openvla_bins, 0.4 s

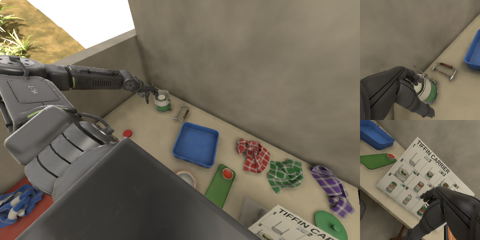R 333 561 289, 0 57 82, 57 -67 47, 81, tips 13 -10 103, 18 89 104, 3 90 105, -11 90 102, -24 88 86. L -166 -127 716, 0 58 82, -65 62 -44, 59, tips 13 -3 106, 18 -74 106, 4 -76 105, -11 -73 102, -23 -72 92. Base. Head 35 55. Camera 1546, 0 -57 -82

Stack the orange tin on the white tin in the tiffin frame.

128 128 128 128 128 128 255 128 128 128 128 128 128 128 128 128 128 128 128 128 128 128 161 178 120 128 128 128 155 128 128 128 128 131 129 127 130 129 128 130 128 128 128 128 128 128 128 128 128
